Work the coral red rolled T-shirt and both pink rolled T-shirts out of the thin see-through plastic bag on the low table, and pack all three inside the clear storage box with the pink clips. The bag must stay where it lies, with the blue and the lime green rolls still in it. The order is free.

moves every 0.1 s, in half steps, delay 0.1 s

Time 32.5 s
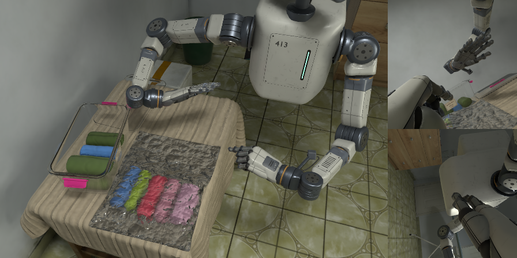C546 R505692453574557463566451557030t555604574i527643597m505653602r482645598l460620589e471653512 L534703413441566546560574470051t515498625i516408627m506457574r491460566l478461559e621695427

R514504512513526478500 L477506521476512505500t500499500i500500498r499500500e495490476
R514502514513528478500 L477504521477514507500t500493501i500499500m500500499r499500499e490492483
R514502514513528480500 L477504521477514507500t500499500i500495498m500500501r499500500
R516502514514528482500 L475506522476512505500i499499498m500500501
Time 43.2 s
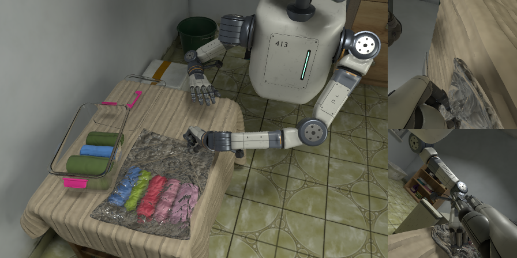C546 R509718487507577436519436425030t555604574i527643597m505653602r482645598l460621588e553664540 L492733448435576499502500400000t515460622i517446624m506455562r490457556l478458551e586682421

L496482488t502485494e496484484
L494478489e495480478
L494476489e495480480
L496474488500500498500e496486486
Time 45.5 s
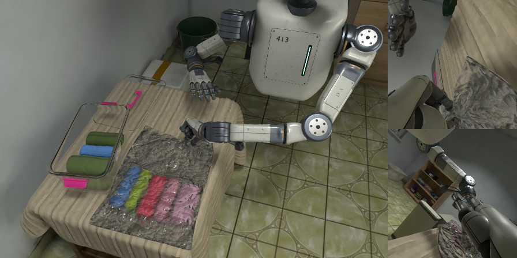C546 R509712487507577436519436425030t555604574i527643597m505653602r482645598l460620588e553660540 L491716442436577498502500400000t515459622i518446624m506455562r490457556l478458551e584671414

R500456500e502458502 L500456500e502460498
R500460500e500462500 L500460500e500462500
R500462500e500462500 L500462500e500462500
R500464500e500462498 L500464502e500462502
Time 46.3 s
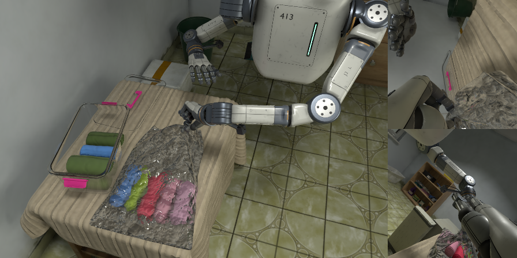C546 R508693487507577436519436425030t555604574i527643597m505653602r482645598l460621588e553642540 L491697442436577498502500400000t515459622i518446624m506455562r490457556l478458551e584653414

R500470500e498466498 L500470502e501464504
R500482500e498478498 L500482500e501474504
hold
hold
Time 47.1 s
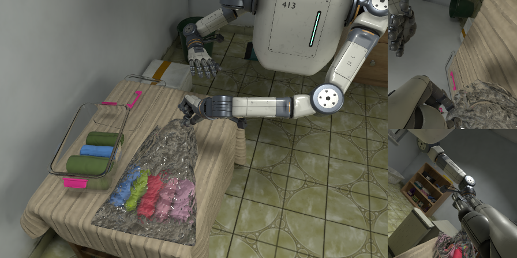C546 R509688487507577436519436425030t555604574i527643597m505653602r482645598l460621588e553635540 L491692442436577498502500400000t515459622i518446624m506455562r490457556l478458551e584646414

hold
hold
hold
R498510500502502500500 L500500498498498502500
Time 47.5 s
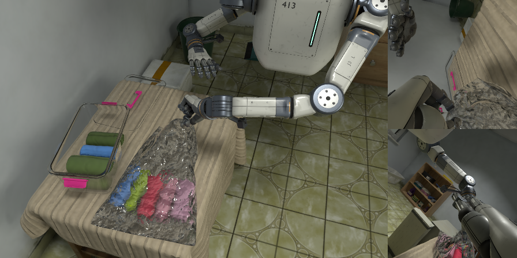C546 R509688487507577436519436425030t555604574i527643597m505653602r482645598l460621588e553635540 L491692442436577498502500400000t515459622i518446624m506455562r490457556l478458551e584646414

R494524503504506499500l500499500e492500503 L499502492499496504500
R491542505506510501500e485498506 L498502486499494508500
R487558508508512501500l500499500e479500507 L497502480500492512500
R485568508510514501500l499504495e475506506 L497504480500492512500e517508494
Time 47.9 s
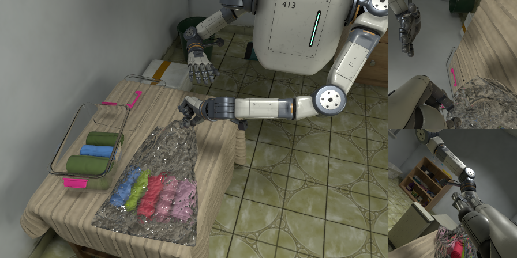C546 R507695488503579438515439422030t555604574i527643597m505653602r482645598l461618591e551635540 L490692440433574496506499400000t515459622i518446624m506455562r490457556l478458551e586646414

R483574508512516500500e474510504 L495506480500492512500
R483574508512516502500e478516499 L498504484499494508500
R485574508510516503500e484526490 L499502490499496506500
R485572508510518503500 L499500494
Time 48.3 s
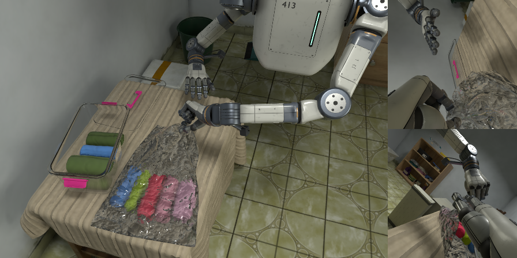C546 R503711490496583445506445417030t555604574i527643597m505653602r482645598l460620589e546637541 L490693436428569492511500401000t515459622i518446624m506455562r490457556l478458551e589648413

R483572508512516502500
R483570508512514500500
R485564506510514501500
R491550505508512501500
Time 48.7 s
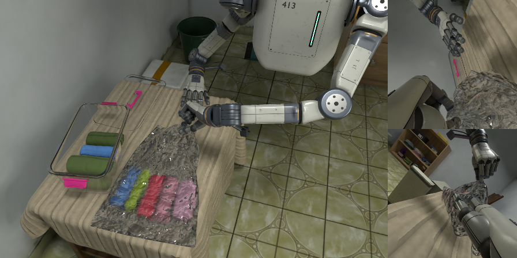C546 R499727492489587452497452412030t555604574i527643597m505653602r482645598l460620588e543645536 L489693436427568491511499401000t515459622i518446624m506455562r490457556l478458551e590649413

R494530503506508501500
R496514503
hold
R500500500
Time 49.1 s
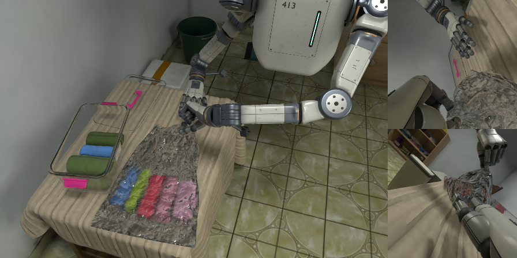C546 R498733492486589456493455411030t555604574i527643597m505653602r482645598l460621588e542649533 L489693436427568491511499401000t515459622i518446624m506455562r490457556l478458551e590649413

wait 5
R498502498498500500500 L500504502500498500500
R495504495496500499500 L503506506500498502500
R490506489494500499500 L507512509
R486508488494500497500l500502497 L510516513500498502500
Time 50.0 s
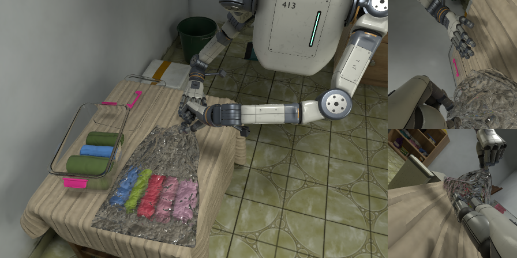C546 R497733492487588455492453412030t555604574i527643597m505653602r482645598l460621588e541650533 L490694436427568491512500401000t515459622i518446624m506455562r490457556l478458551e590649413

R484510484492500497500 L508518517500498502500
R486510484492500497500 L508518517501498504500
R486510484492498497500 L510520515501498504500
R486508486492498497500 L510520515
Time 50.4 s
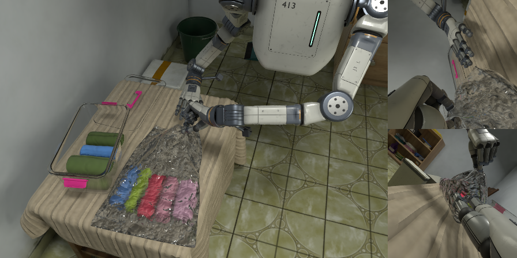C546 R494735488489585449491448415030t555604574i527643597m505653602r482645598l461621588e535655529 L492698440426566490514500401000t515459622i518446624m506455562r490457556l478458551e594653415

R490506489494500499500 L510518517500498502500
R495504493496500499500 L510516515499498504500
R495502497 L507514509
L503510506
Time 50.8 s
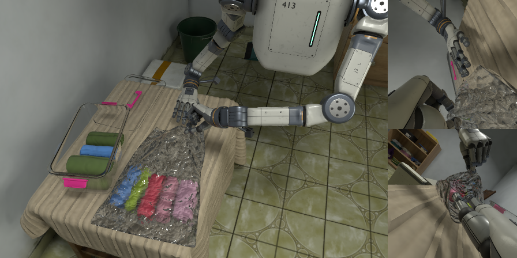C546 R492736486490583445491444417030t555604574i527643597m505653602r482645598l461621588e532657527 L494701443425565489515500401000t515459622i518446624m506455562r490457556l478458551e596655417

hold
hold
hold
hold
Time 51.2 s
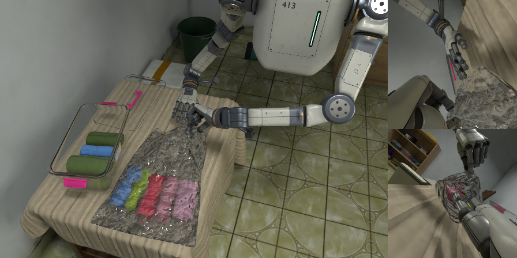C546 R492736486490583445491444418030t555604574i527643597m505653602r482645598l461621588e532657527 L494702443424564489515500401000t515459622i518446624m506455562r490457556l478458551e596656417

hold
hold
hold
hold
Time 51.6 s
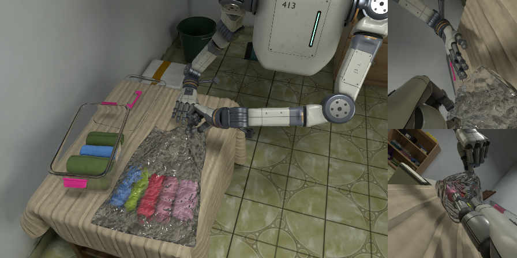C546 R492736486490583445491444418030t555604574i527643597m505653602r482645598l461621588e532657527 L494702443424564489515500401000t515459622i518446624m506455562r490457556l478458551e596656417

hold
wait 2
R501502492
R500502484500502502500
R498502472500504502500
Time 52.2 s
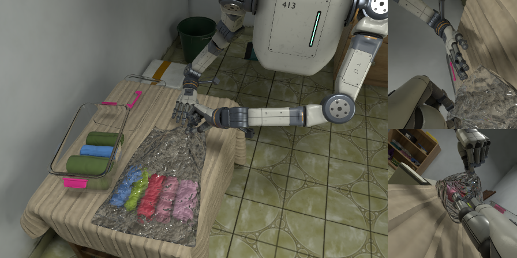C546 R492737484490583445491444417030t555604574i527643597m505653602r482645598l461621588e532657527 L494702443424564489515500401000t515459622i518446624m506455562r490457556l478458551e596656417

R499504462500504500500
R498506454500504500500
R495504450
R493502450500502500500
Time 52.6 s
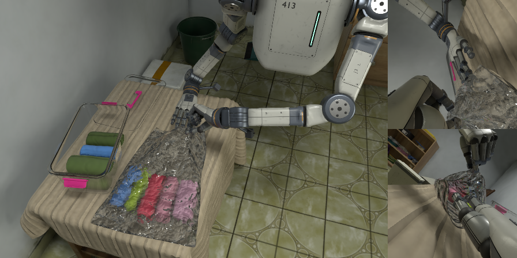C546 R491737476488583445489444418030t555604574i527643597m505653602r482645598l461621588e534658525 L494702443424564489515500401000t515459622i518446624m506455562r490457556l478458551e596656417

R491502449500502500500
R489502449500502500500e505512479
R489502449500502500500l500499500
R487500449500502500500
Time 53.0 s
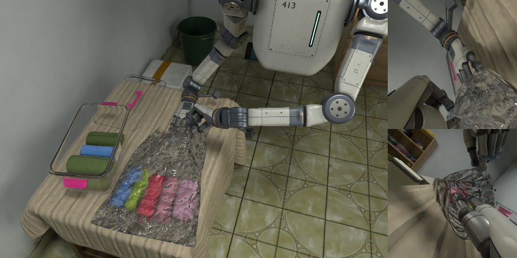C546 R489738465487583446488444418030t555604574i527643597m505653602r482645598l461621588e535660522 L494702443424564489515500401000t515459622i518446624m506455562r490457556l478458551e596656417

R487500449502502500500l499502497
R487500449l499504495
R487500449500502500500
R487500449
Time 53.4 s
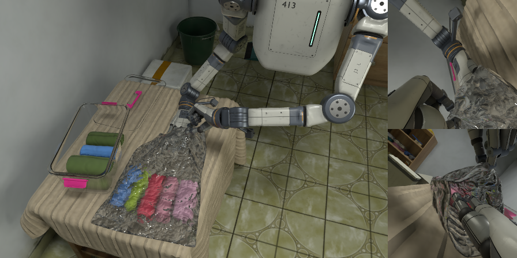C546 R487738454487584447487445417030t555604574i527643597m505653602r482645598l461620589e534663518 L494702443424564489515500401000t515459622i518446624m506455562r490457556l478458551e596656418

R487500449500502500500
R487502451
R488500455
R491500467502502500500
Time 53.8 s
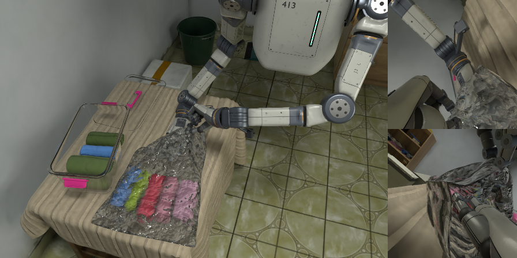C546 R484738443486584447486445418030t555604574i527643597m505653602r482645598l461620589e532665514 L494702443424564489515500401000t515459622i518446624m506455562r490457556l478458551e596656418

R495500476r500500499
hold
Rr500500499
R500500500r500499500
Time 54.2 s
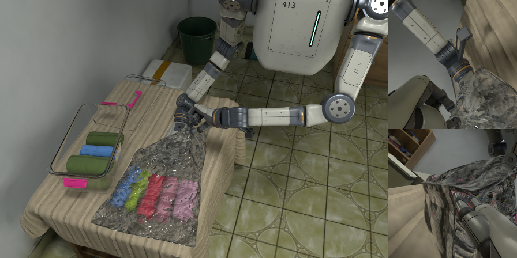C546 R483738439486584448485446417030t555604574i527643597m505653602r483643601l461620588e530666512 L494702443424564489515500401000t515459622i518446624m506455562r490457556l478458551e596656418

Rr500499500
Rr500503496
hold
hold
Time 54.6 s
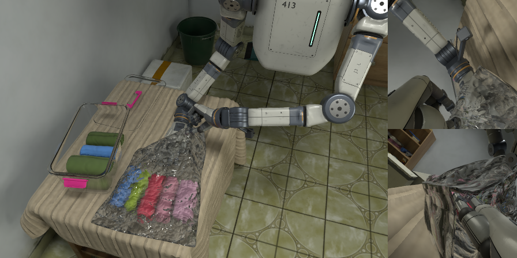C546 R483738439486584448485446417030t555604574i527643597m505653602r483640603l461621588e530666512 L494702443424564489515500401000t515459622i518446624m506455562r490457556l478458551e596656418

hold
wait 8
R503500508
R504500518
R509500533498498500500
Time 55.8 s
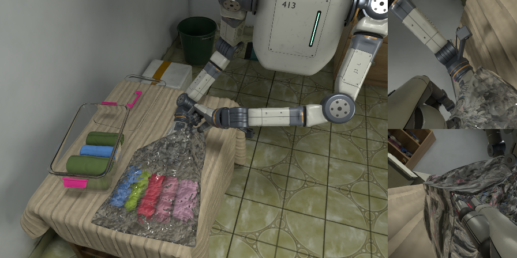C546 R483738441486584448485446417030t555604574i527643597m505653602r483642602l460621588e531666513 L494702443424564489515500401000t515459622i518446624m506455562r490457556l478458551e596656418

R510500545
R511500551
R513500553500498500500
R514500555
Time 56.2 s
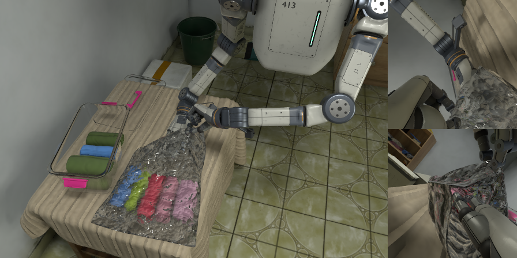C546 R486738450486583447486445418030t555604574i527643597m505653602r483642602l460621588e532664516 L494702443424564489515500401000t515459622i518446624m506455562r490457556l478458551e596656418

R514500557500498500500
R514500555498498500500l500499500e510490513
R513498553498498500500e510492511
R514500555l500502497
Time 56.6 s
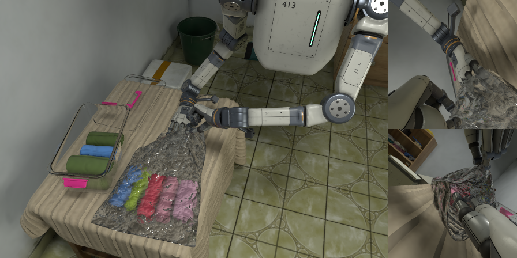C546 R488738462487583446487444418030t555604574i527643597m505653602r483642602l461619589e534662520 L494702443424564489515500401000t515459622i518446624m506455562r490457556l478458551e596656418

R512500555500498500500l499504495
R512500555
R512500555
R512502555
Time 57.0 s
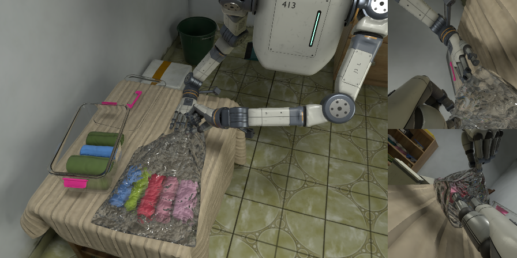C546 R491738474487583445488444418030t555604574i527643597m505653602r483642602l461620589e535659523 L494702443424564489515500401000t515459622i518446624m506455562r490457556l478458551e596656418

R511502553502498500500
R511502551
R509502549502500500500
R507502537
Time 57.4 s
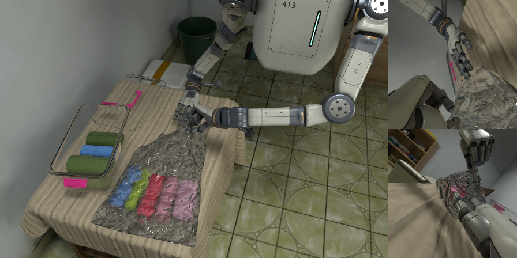C546 R494738485488583446489445417030t555604574i527643597m505653602r483642601l460620588e534657526 L494702443424564489515500401000t515459622i518446624m506455562r490457556l478458551e596656418

R503502524
R501502510
hold
R500500500
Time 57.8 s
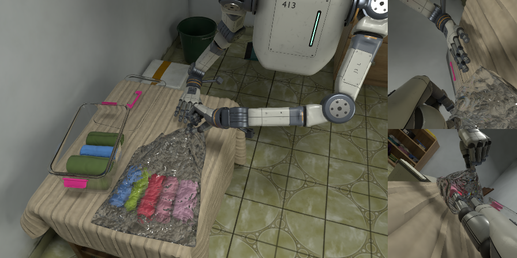C546 R494738490488583446489445417030t555604574i527643597m505653602r483642601l460621588e533657526 L494702443424564489515500401000t515459622i518446624m506455562r490457556l478458551e596656418

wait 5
R496498503502500498500 L502498498
R491496505 L503498494
R481492511502500500500 L504496487
R474488516502500500500 L506492483
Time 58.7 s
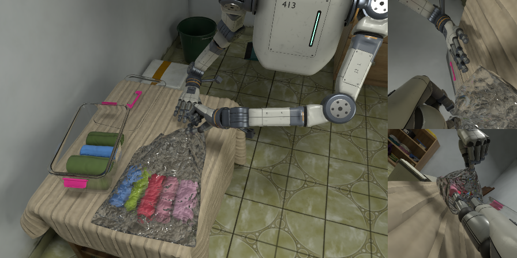C546 R493738490489584447488446417030t555604574i527643597m505653602r483642601l460621588e532656527 L494702443424564489515500401000t515459622i518446624m506455562r490457556l478458551e596655417

R470486518504500499500 L507490481
R470486520 L509492481
R470486518502500500500 L509492479
R472488518504500499500 L507492479
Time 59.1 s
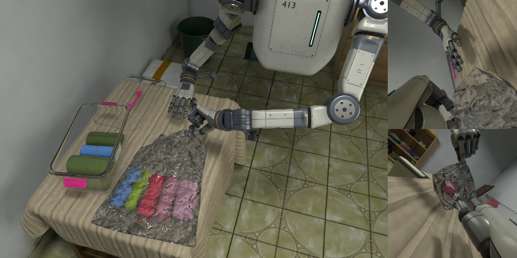C546 R487735494489585449488448416030t555604574i527643597m505653602r483642601l460621588e529655529 L496700439424564489515500401000t515459622i518446624m506455562r490457556l478458551e598655415

R480490513 L507492481
R487492508 L508492483
R493496505 L506494487
L503496492
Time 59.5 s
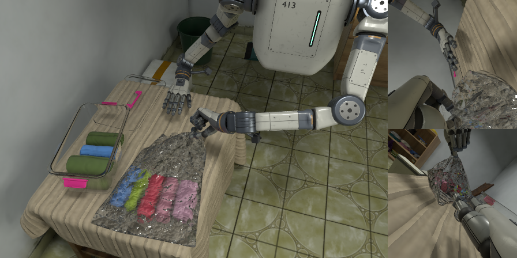C546 R483733497489586450488449415030t555604574i527643597m505653602r483642601l460621588e526653531 L498699435424564489515500401000t515459622i518446624m506455562r490457556l478458551e600654413

Rr500499500 L501498494
Rr499503496l500499500
hold
Rl500502497
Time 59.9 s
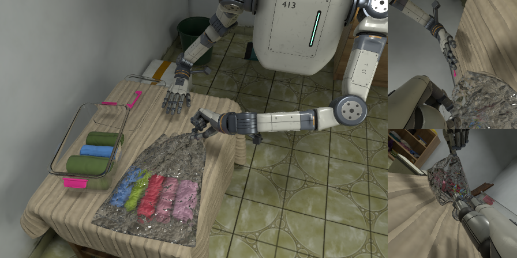C546 R482733497489586450488449415030t555604574i527643597m505653602r483640603l460620588e526653531 L498698433424564489515500401000t515459622i518446624m506455562r490457556l478458551e601654413

Rl499504495
Rr500503496
hold
R500500498500502498500
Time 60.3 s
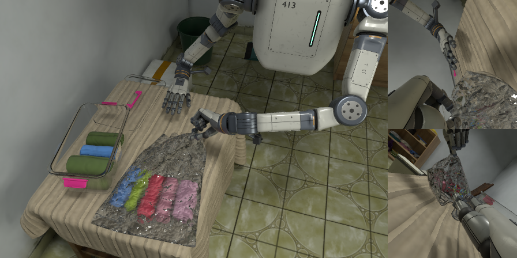C546 R482733497489586450488449415030t555604574i527643597m505653602r482642601l460620589e526653531 L498698433424564489515500401000t515459622i518446624m506455562r490457556l478458551e601654413

R501500490504504497500 L500502502
R500500482508506497500 L499502504
R500498468513512494500e540490511 L499504506
R498498454519518491500e546486512 L499506508
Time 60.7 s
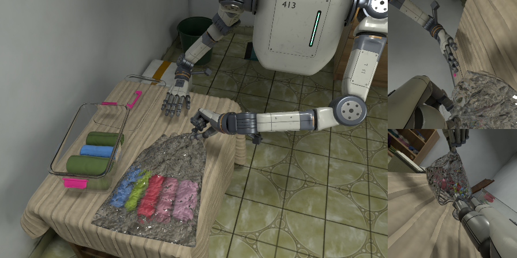C546 R482733494489588454484453413030t555604574i527643597m505653602r483642601l460620589e528652532 L498698434424564489515500401000t515459622i518446624m506455562r490457556l478458551e601654413

R495496446521520491500e538484513 L501506510
R497498448521520491500 L499506510
R498504458517516494500 L499508510
R498512468512512496500 L499508508
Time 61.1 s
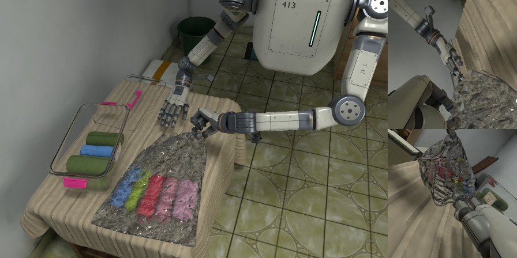C546 R482733484490595470468468411030t555604574i527643597m505653602r483642601l460620588e536649535 L498700436424564489515500401000t515459622i518446624m506455562r490457556l478458551e601654414

R497522480508506497500 L499506510
R498528488506502497500 L499506510
R497530494 L499506510
R499528494504500499500 L499506508
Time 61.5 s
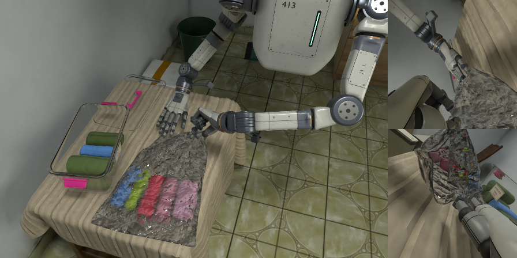C546 R481738480491597476464475410030t555604574i527643597m505653602r483642601l460620588e534650534 L498701438424564489515500401000t515459622i518446624m506455562r490457556l478458551e600655415

R499520496 L499506508
R500514498 L499506508
L499506508
R500502500
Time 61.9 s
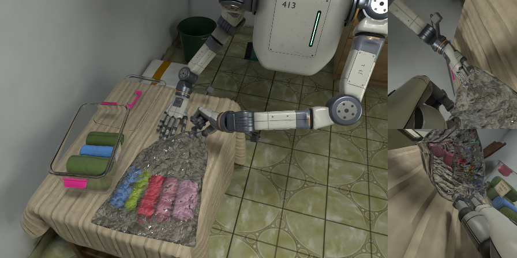C546 R481742480491597477464476410030t555604574i527643596m505653602r483642601l460621588e533653531 L497703440424564489515500401000t515459622i518446624m506455562r490457556l478458551e600656416

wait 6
R500502500
R500504500
R500506500
R500506500502498500500
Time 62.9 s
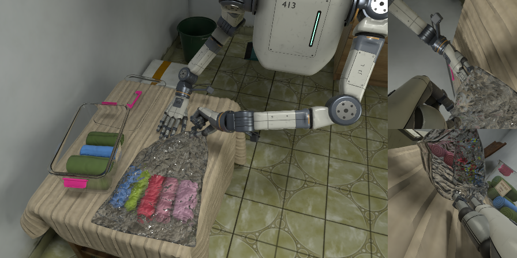C546 R481743480491597477464476410030t555604574i527643596m505653602r483642601l460621588e532653531 L497703440424564489515500401000t515459622i518446624m506455562r490457556l478458551e600656416

R500506500
R498508502
R496508503r500499500l500499500
R493506505r500503495
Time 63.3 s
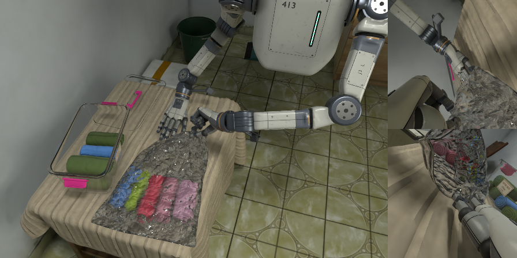C546 R481744480491597478465476409030t555604574i527643596m505653602r483642601l460621588e532654530 L497703440424564489515500401000t515459622i518446624m506455562r490457556l478458551e600656416

R487504508r499503495l500502497
R481502511r498500498
R477500511m499500501r498500498
R478502513r498501497l499503496
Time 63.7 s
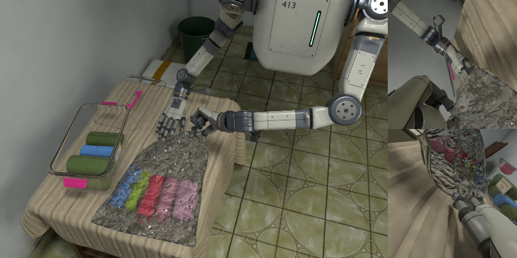C546 R478745482491597478465476409030t555604574i527643596m505654601r483643601l461620589e529655529 L497703440424564489515500401000t515459622i518446624m506455562r490457556l478458551e600656416

R478502513r498504492
R477502511m499499501r498502495
R477502511m499498502r498504492
R477502511r500501500
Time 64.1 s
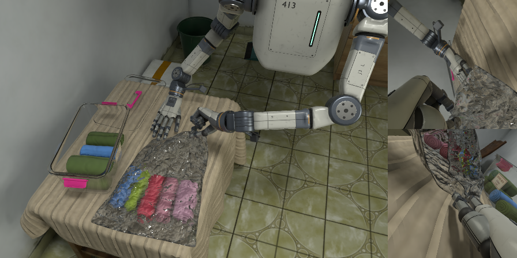C546 R474745484491597478465476409031t555604574i527643596m505655601r482645596l460620589e526655529 L497703440424564489515500401000t515459622i518446624m506455562r490457556l478458551e600656416

R478502513m498498502
R481502511
R485502508r501498503
R491502505m499498502
